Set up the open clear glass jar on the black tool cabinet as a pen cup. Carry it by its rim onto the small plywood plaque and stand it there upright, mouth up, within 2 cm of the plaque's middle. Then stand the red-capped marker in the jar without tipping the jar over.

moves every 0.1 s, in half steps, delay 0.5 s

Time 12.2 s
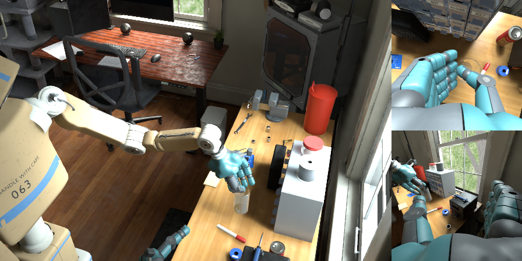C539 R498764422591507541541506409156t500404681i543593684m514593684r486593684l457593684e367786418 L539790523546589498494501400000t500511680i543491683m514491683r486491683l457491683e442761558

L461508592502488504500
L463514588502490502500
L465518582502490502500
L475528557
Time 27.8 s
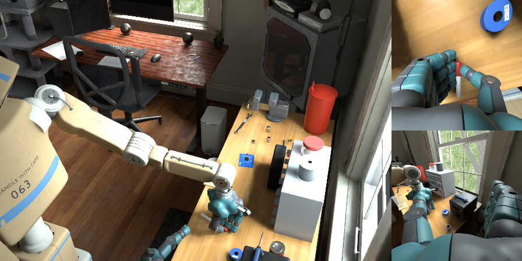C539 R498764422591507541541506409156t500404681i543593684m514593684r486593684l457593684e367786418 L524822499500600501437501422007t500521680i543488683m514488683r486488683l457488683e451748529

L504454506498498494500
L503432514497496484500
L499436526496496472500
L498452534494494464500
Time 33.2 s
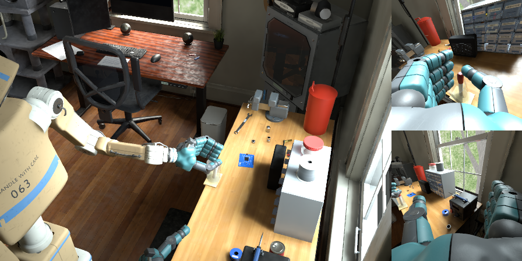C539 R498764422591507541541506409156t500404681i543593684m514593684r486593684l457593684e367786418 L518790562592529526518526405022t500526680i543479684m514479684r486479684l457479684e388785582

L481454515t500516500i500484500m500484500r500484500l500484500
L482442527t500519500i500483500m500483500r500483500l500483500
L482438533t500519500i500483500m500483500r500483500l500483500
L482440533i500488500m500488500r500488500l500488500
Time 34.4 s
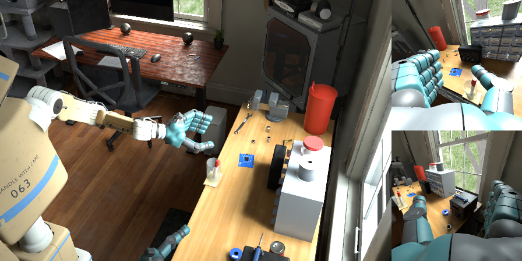C539 R498764422591507541541506409156t500404681i543593684m514593684r486593684l457593684e367786417 L507764569592529525518526405078t500553680i543449684m514449684r486449684l457449684e390766609

hold
hold
hold
hold
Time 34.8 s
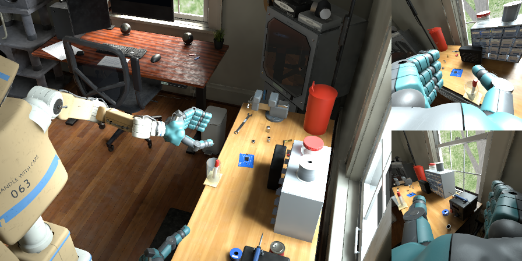C539 R498764422591507541541506409156t500404681i543593684m514593684r486593684l457593684e367786417 L507763570592529525518526405079t500554680i543449684m514449684r486449684l457449684e391764610

hold
hold
hold
hold
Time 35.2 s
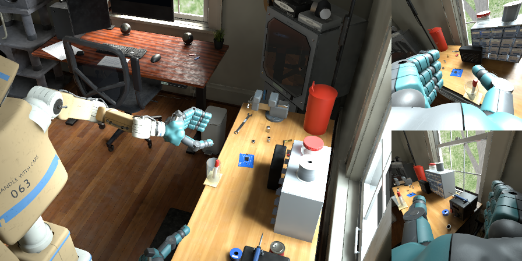C539 R498764422591507541541506409156t500404681i543593684m514593684r486593684l457593684e367786417 L507763570592529526518526405079t500554680i543449684m514449684r486449684l457449684e391764610

hold
hold
hold
hold
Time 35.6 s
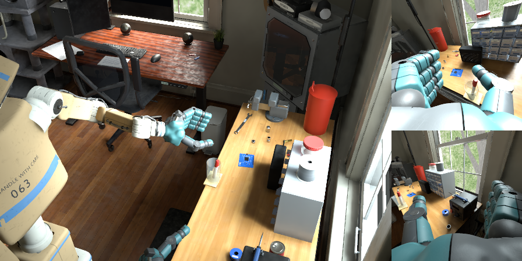C539 R498764422591507541541506409156t500404681i543593684m514593684r486593684l457593684e367786417 L507763570592529526518526405079t500554680i543449684m514449684r486449684l457449684e391764610

done
